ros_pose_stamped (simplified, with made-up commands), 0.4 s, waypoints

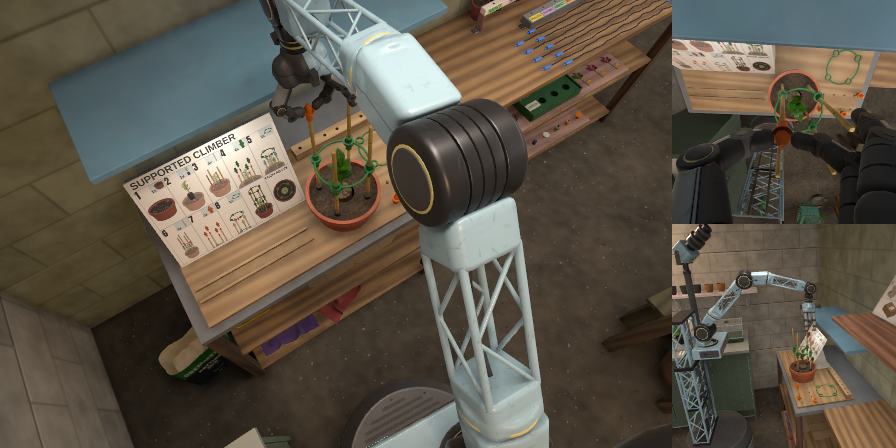R 832 -28 1283, -7 -2 -100, 10 -99 2, 19, tips 0 -24 158, 30 96 176, 0 18 160, -30 95 176. Base. Camera 209 182 2051, 40 -16 -90, -44 -90 -3
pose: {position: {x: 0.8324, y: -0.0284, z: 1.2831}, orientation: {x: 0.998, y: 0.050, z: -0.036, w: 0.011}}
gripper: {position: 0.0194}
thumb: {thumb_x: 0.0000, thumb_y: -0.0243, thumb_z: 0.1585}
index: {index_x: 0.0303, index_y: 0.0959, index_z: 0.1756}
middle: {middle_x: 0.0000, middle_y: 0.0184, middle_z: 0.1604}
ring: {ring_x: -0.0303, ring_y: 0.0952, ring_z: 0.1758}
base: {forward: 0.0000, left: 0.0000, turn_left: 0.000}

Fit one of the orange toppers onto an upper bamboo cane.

pose: {position: {x: 0.8326, y: -0.0283, z: 1.2718}, orientation: {x: 0.998, y: 0.050, z: -0.037, w: 0.011}}
gripper: {position: 0.0050}
thumb: {thumb_x: 0.0000, thumb_y: -0.0093, thumb_z: 0.1507}
index: {index_x: 0.0303, index_y: 0.0964, index_z: 0.1755}
middle: {middle_x: 0.0000, middle_y: -0.0043, middle_z: 0.1470}
ring: {ring_x: -0.0303, ring_y: 0.0956, ring_z: 0.1755}
base: {forward: -0.0004, left: 0.0000, turn_left: 0.000}
